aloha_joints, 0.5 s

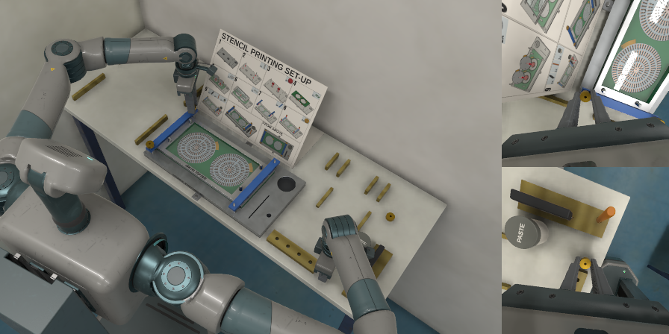R joints 104 92 -115 130 -98 81 -51, 370 -487 24, 0 0 -100, -100 0 0, 26. L joints 92 26 -96 80 -88 85 163, 698 146 69, 0 1 -100, -94 -33 0, 26. Torso joints 683. Base. Camera -204 -545 1339, 50 26 -83, 46 -89 0
[1.603, 0.455, -1.678, 1.398, -1.533, 1.484, 2.847, 0.20, 1.811, 1.606, -2.009, 2.270, -1.705, 1.422, -0.891, 0.20, 0.683, 0.000, 0.000, 0.000]

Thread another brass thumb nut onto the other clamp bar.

[1.597, 0.454, -1.680, 1.399, -1.537, 1.478, 2.848, 0.14, 1.905, 1.367, -1.946, 2.240, -1.547, 1.486, -1.235, 0.13, 0.685, 0.000, 0.000, 0.000]
